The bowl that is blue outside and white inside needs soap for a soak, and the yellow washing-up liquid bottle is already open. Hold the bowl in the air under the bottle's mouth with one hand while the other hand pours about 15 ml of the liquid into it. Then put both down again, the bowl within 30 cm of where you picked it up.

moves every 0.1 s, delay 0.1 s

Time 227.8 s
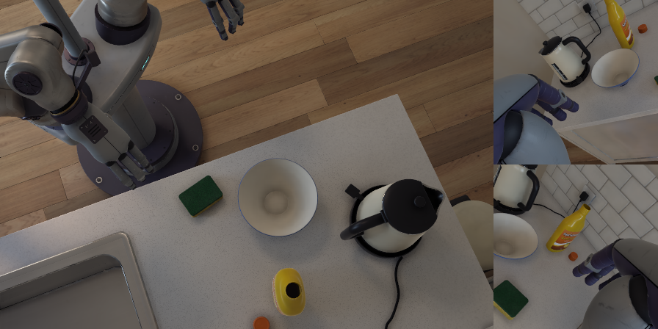C576 R439753320500600499571500430106t516488636i528615637m505616638r482616634 L480753396499600500428499570106t517512636i528385637m505384638r482384634

hold
Rt500498500i500503499m500501500
Rt500491496i501512494m500507496r500503498
Rt499482491i502521488m500517490r499508495
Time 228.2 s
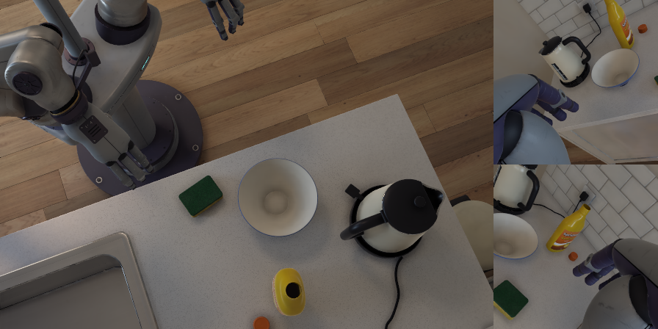C576 R439753320500600499571500430106t516487635i529616637m506616638r482616634 L480753396499600500428499570106t517512636i528385637m505384638r482384634

Rt502477484i503523482m500525482r498517489
Rt501481485i502516485m500523481r497524482
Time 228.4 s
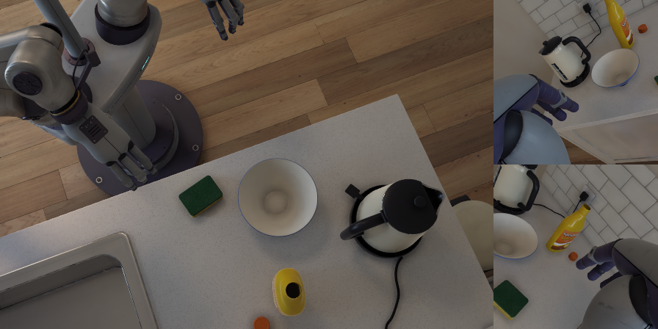C576 R439753320500600499571500430106t516475630i530630629m506627632r482621631 L480753396499600500428499570106t517512636i528385637m506384638r482384634

Rt501488488i501508491m500513487r498518486
Rt499495493i501505493m500506493
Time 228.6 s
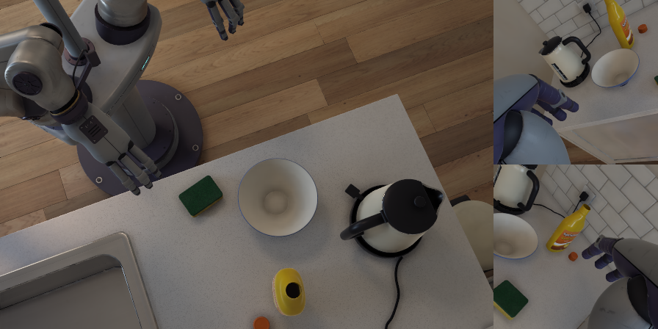C576 R439753320500600499571500430106t517463620i531640619m506643619r480637620 L480753396499600500428499570106t517512636i528385637m505384638r482384634

Rt499498497i500503496r499506494
Rt499501501i500500499m500499501r500502498 Li500501500r500501500
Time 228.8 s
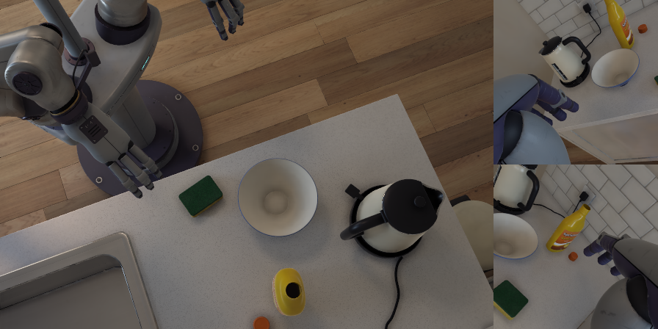C576 R439753320500600499571500430106t517460616i532643616m506645615r480642615 L480753396499600500428499570106t517512636i528385637m505384638r482384634

R503502498501501499500t500506506i499492508m500493507r501492507 L501501499499501499500t500494501i499506501m500506500r501506500
R507504494502501497500t500511510i499489511m500488511r501487511 L503503498497503498500t500489501i499511501m500512500r501512500
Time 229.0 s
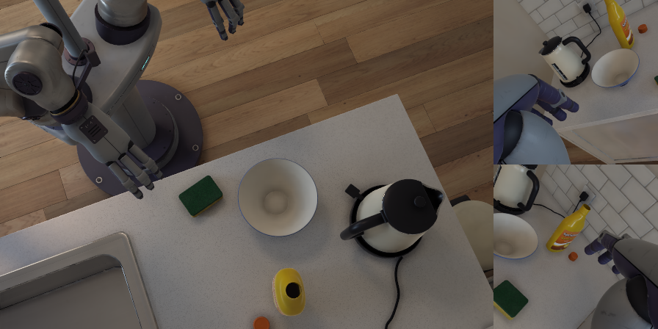C576 R439753320500600500571500430106t516461616i532643615m506645616r479644613 L480753396500600500429500570106t517512636i528386637m505385638r482385634

R515510486505503493500t500512510i499489510m500488511r501488511 L507508495495506497500t500488501i499513500m500512500r501512500
R524516477508506489500t501507506i500499500m500499500r500497503 L511514490492509495500t500488500i499511500m500512500r501512500
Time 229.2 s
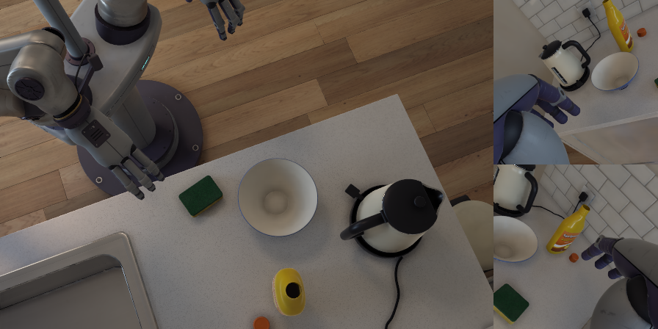C576 R441754318503600502570499429106t516467623i531635623m506637623r480634621 L481754395501600497431503572095t517504637i528393638m506393638r483392634

R529521470509508487500t501508504i500495502m500498500r500498502 L513518486490511494500t500489500i499510500m500512500r501512500
R530522467509509486500t500498498i500496503m500496503r500498501 L513518485490512493500t500489500i499512500m500512500r501512500
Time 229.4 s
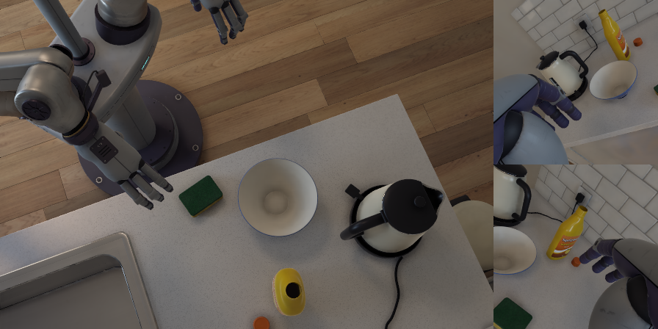C576 R447758313512599508567498425106t517472627i531634624m505635624r481632624 L484758392505599491437510577081t517497637i527400638m505399638r484399634

R529522464509509486500t500499499i500497503m500496504 L513519483491511493500t500489500i499511500m500511500r501511500
R528523462509510486500t500498499i500499503m500497504 L513520481491510494500t500495500i500501500m500501500r500504500
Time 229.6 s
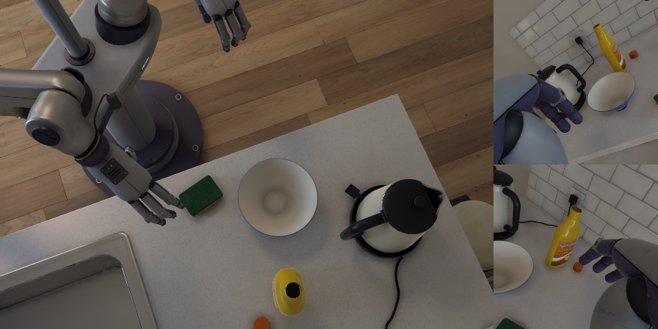C576 R454763306522596514562497421106t517473627i530630627m506632627r481631625 L487761388509598483444519581067t517491637i526408638m506407638r484407634

R528524461508510486500i500499501m500498501 L512521479490510494500t501485498i500506499m500504499r500504500
R527525461508510486500t500501501i500499500m500499500 L512522477490509494500t500499500i500502500m500503500
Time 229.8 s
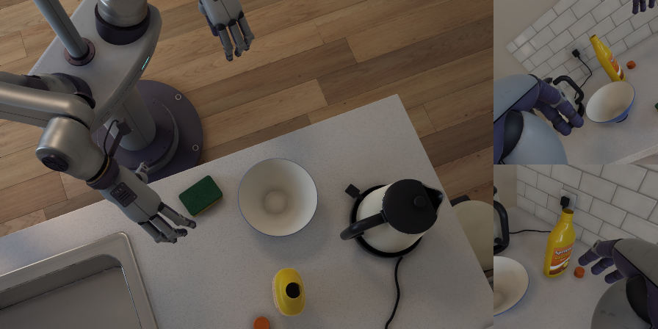C576 R460768298533593518555497417106t517473627i530630628m506631628r481630625 L490766384512596476451527583061t517486637i526410638m506409638r485410634

R526525461508509485500t500507503i500493502m500496501 L512522477491509494500t500496500i500505500r500502500
R525525461507509485500t500501500i500500501m500500501 L511523476491509494500t499504500i500500501
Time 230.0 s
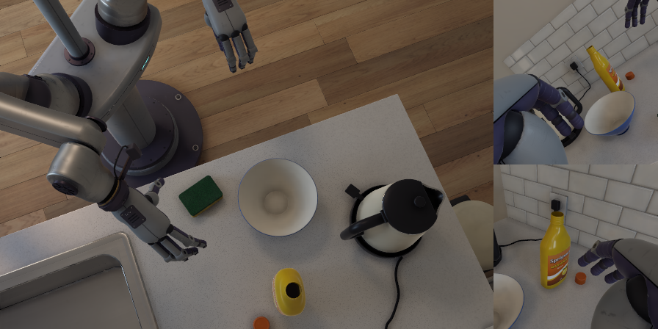C576 R467773290543587522549497413106t517473627i530629628m505630628r481630625 L492770379514594468458535584052t517481637i526413638m505412638r485412634

R524525462507509485500t500504502i500498502m500499501 L511523476491508494500i500499500
R523526462507509485500t500497499i500503499m500501500 L511523475491507495500t500502500i500499500
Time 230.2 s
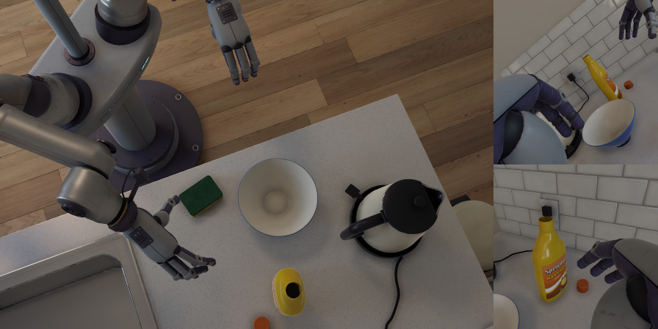C576 R472778282554581523544496410106t517476628i530627629m506629629r481630625 L495775373516591461466542584053t517483637i526414638m506413638r485412634

R522525463506509484500 L510524475490507495500
R521524465506509484500 L510524475490507495500
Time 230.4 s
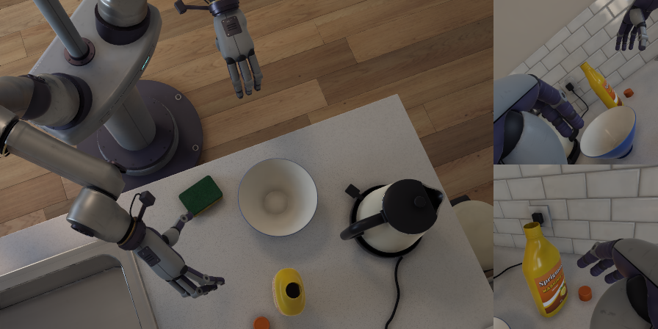C576 R478783273564573523538497407106t517476629i530628629m505629629r481630625 L497780367518587455472549583055t516484636i526413638m506413638r485412634

R520524468506508484500 L510524475490506495500
R519524469506507483500 L510525474489505495500
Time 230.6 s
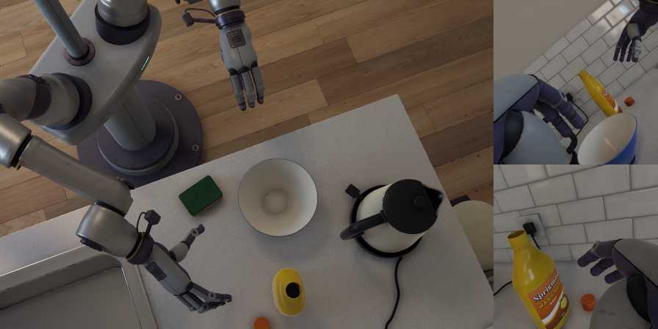C576 R483788267574564522531497405106t517474628i530629628m506629629r481630625 L500785362518583447478556580055t517484637i526413638m505413638r485412634

R517523472505507483500 L509525475489505495500
R516523474505507483500 L509525476488504496500
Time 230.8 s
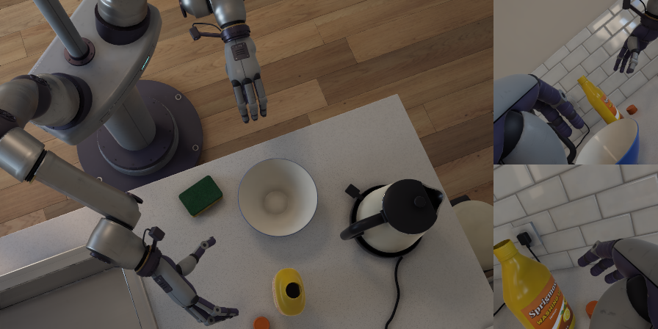C576 R487793261582553521527498404106t517474628i530629628m506629629r481630625 L502790356520578440483563576055t517484637i526413638m506413638r485412634

R516521479505507483500 L508526476487504496500
R514521484505506483500 L507526476487503496500
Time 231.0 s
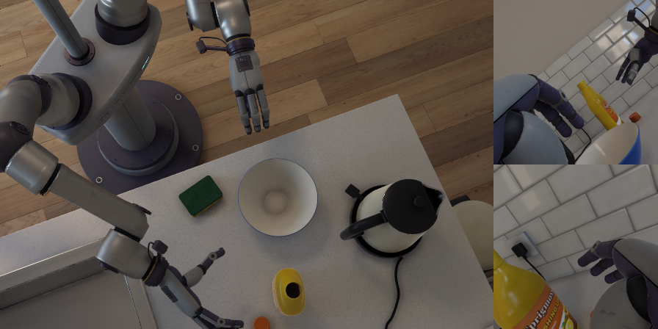C576 R491797255589542519522498402106t517474628i530629628m506629629r481630625 L504796350520571433488570571055t517484637i526413638m506413638r485412634

R512518490504505485500 L507524480488502496500
R509515494503504487500 L505519484490501496500
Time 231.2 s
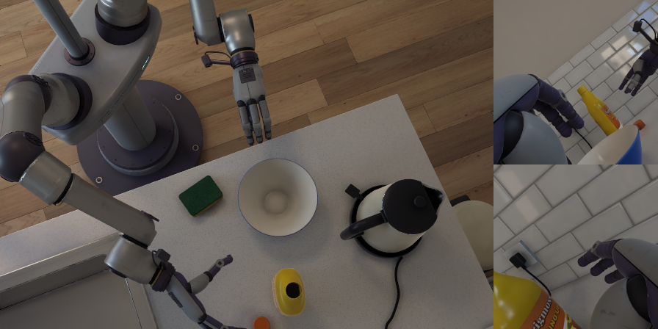C576 R494801252594530517518499402106t517474628i530629628m505629629r481630625 L505801345521564426491576564055t517484637i526413638m506413638r485412634

R506509498502503491500 L504513489493500497500
R503506499502502495500 L502508493495500498500
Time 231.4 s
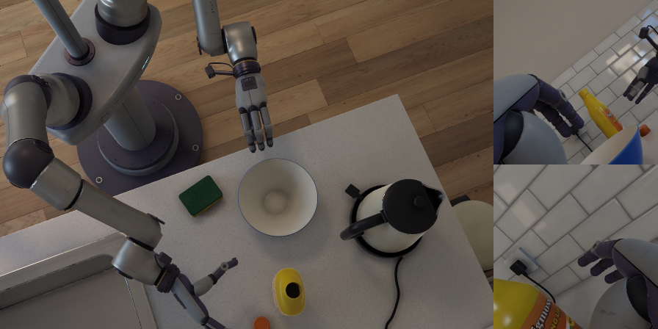C576 R496803251597521515515500401106t517474628i530629628m505629629r481630625 L507805342522559422494580559055t517484637i526413638m506413638r485412634

R502502501501501497500 L501504497
L500502499499500500500
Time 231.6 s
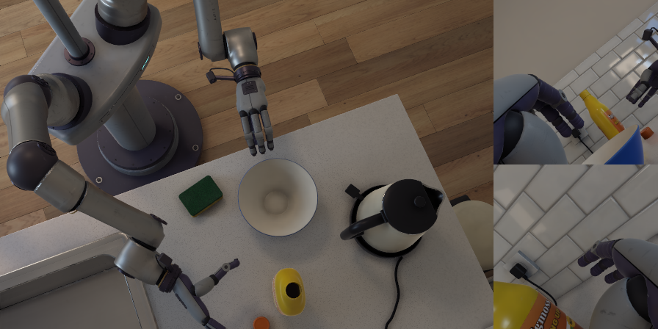C576 R497804251597518514514500401106t517474628i530629628m505629629r481630625 L507806341523556420495582556055t517484637i526413638m506413638r485412634

hold
R500500500
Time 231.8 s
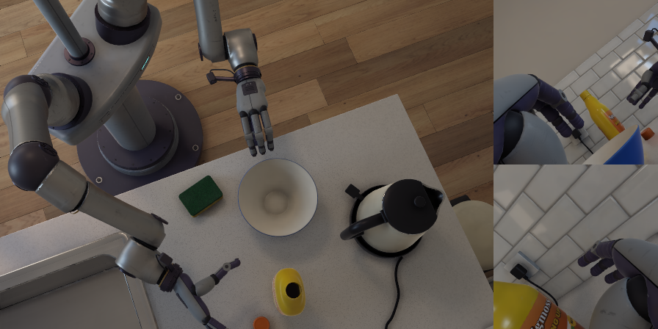C576 R497804251598517513514500401106t517474628i530629628m506629629r481630625 L507806340523556420495583556055t517484637i526413638m505413638r485412634

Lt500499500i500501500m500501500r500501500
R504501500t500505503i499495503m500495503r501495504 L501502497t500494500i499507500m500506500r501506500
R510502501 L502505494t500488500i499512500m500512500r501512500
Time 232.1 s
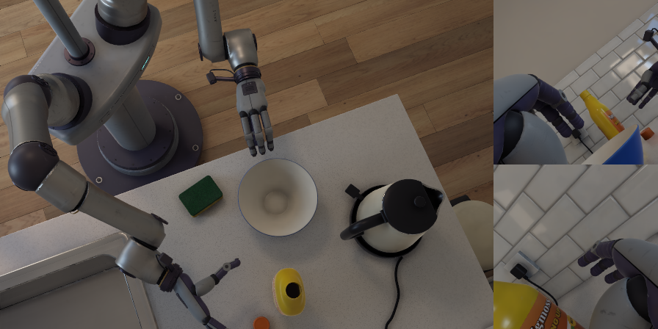C576 R497804251598517513514500401106t517474628i530629628m505629629r481630625 L507806340523556420495583556054t517484637i526413638m505413638r485413634

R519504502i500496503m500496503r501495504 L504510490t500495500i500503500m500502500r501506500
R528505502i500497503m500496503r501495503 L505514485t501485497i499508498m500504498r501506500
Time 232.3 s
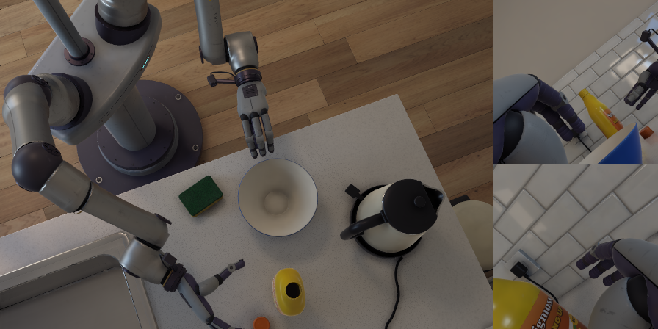C576 R500805251598517514514500401106t517478630i529624631m505625632r481626629 L508808339523556420495583556039t517477637i525421638m505421638r486420634

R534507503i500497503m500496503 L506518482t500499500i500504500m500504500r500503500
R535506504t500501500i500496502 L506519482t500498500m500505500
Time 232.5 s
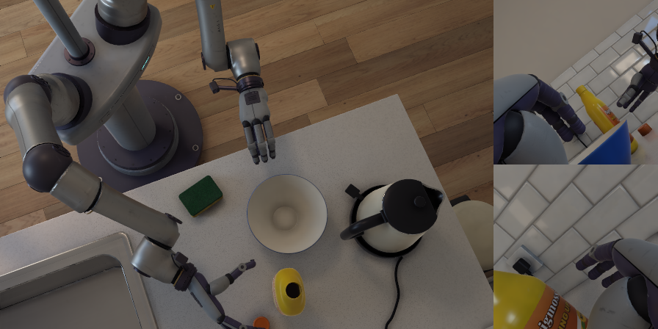C576 R507806252597517514514500401106t517479631i529623633m506623633r482623630 L509811335523556420495583556033t517471636i525423638m505421637r486422634

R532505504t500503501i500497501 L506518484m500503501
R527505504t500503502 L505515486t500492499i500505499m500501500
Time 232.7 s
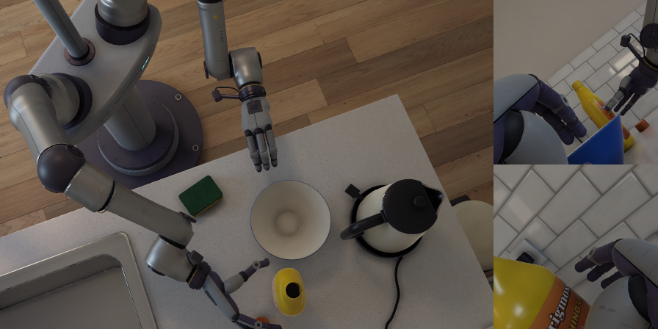C576 R514807253597517514514500401106t517480631i529621634m505621635r482621631 L510815331523556420495583556031t517472636i525425638m505424638r486424634

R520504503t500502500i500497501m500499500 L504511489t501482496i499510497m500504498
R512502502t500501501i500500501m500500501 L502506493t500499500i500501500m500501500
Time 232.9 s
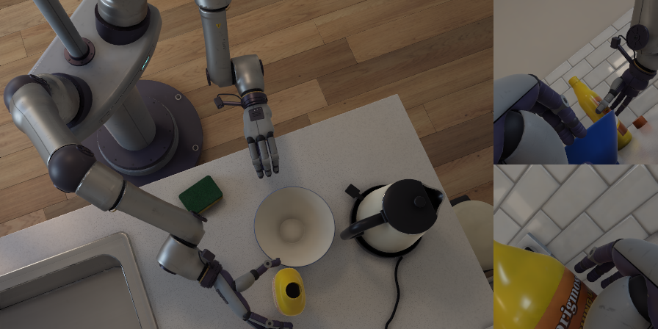C576 R520808253598517514514500401106t517481632i529620634m505621635r482621631 L511818328523556420495583556026t517469636i524428638m505425638r486424634

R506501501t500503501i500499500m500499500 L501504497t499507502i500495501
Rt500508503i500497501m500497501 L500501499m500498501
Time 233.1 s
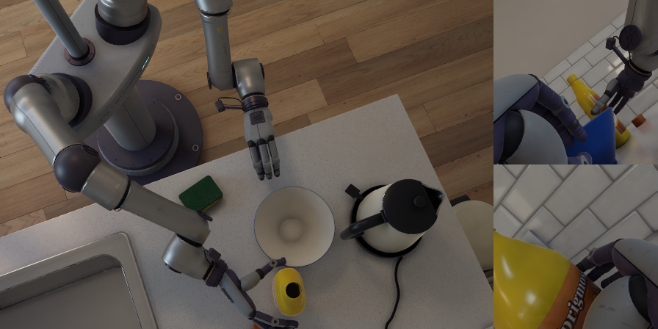C576 R522808254598517514514500401106t517482632i529619635m505621635r482621631 L512819327523556420495583556018t517463635i524431637m505427637r486424634

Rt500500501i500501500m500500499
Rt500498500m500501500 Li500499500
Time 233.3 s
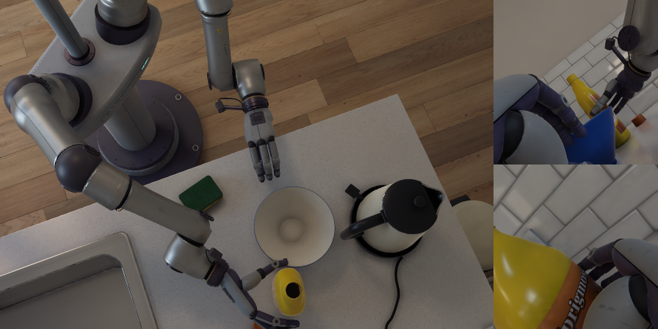C576 R522809254598517514514500401106t517487634i529617635m506619636r482621631 L512820327523556420495583556029t516471637i525426638m506426638r486424634

Rt500495498i500503499m500502499 Lt501500500i500501500m500501500r500501500
Rt500493495i501506495m500507496r499506496 L500496502t501505500i500495500m500495500r500495500
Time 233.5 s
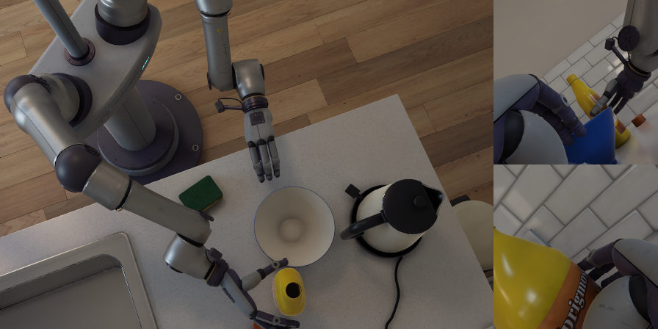C576 R522809254598517514514500401106t517484634i529620635m506620635r482621631 L512820327523556420495583556030t516472637i525425638m505425638r486424634

Rt499490494i501511493m500509494r499507495 L500491504t500510500i501490500m500490500r499490500
Rt500492495i501508494m500508495r499507495 L502483501t500512500i501488500m500488500r499488500
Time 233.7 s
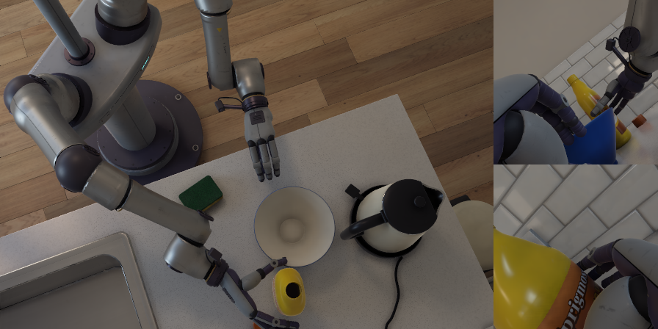C576 R522809254598517514514500401106t517480631i529623633m505624633r482624629 L512819328523556420495583556034t517474637i525423638m505423638r486422634

Rt499496497 L506475495
Rt500499499 L511477486
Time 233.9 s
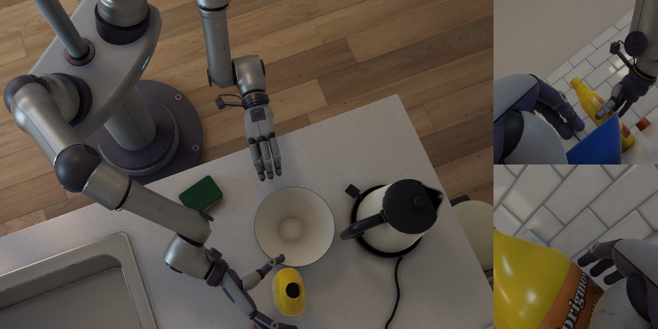C576 R522809254598517514514500401106t517474628i530629629m505629630r481629626 L512815328523556420495583556050t516482637i526415638m505415638r485414634

L514486477
R500500500 L513502473
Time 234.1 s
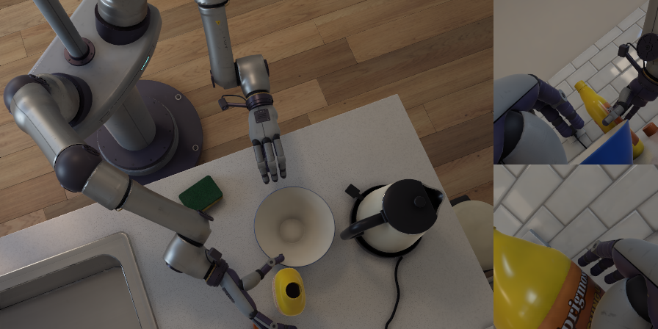C576 R522809254598517513514500401106t516474627i530629628m506630629r481629625 L515810324523556420495583556054t516484637i526413638m506413638r485412634

R499499501t500499500 L510515475
L508522478
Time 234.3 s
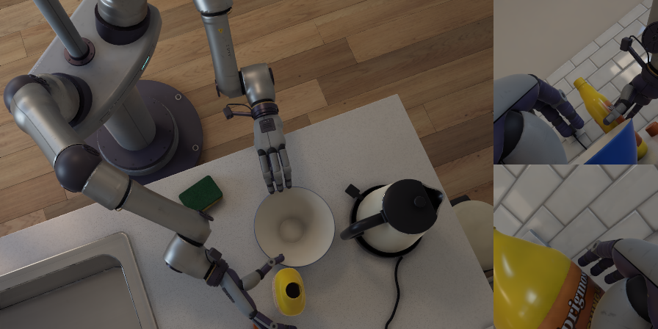C576 R522809254598517513514500401106t516474627i530629628m505630629r481629625 L518811318523556420495582556055t517484637i526413638m506413638r485412634

L507520482
L505515486
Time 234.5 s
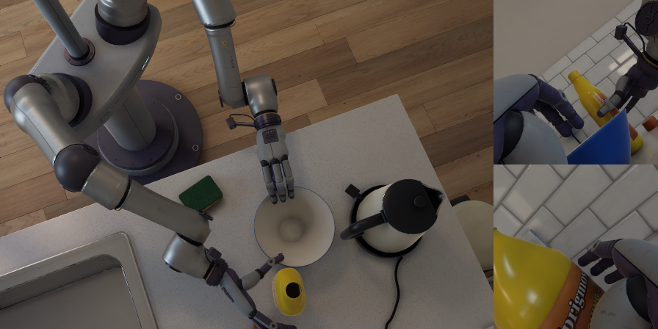C576 R522808254598517513514500401106t516474628i530629628m506630629r481629625 L519816313523556420495582556055t517484637i526413638m505413638r485412634

L503510491
L501505496
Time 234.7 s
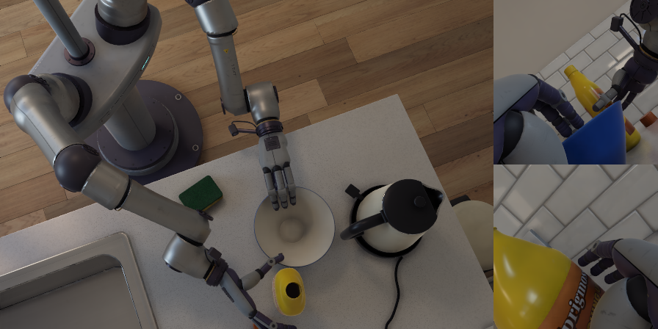C576 R522808254598517513514500401106t516474628i530629628m505630629r481629625 L520819311523556420495583556055t517484637i526413638m505413638r485412634

L500502499
hold
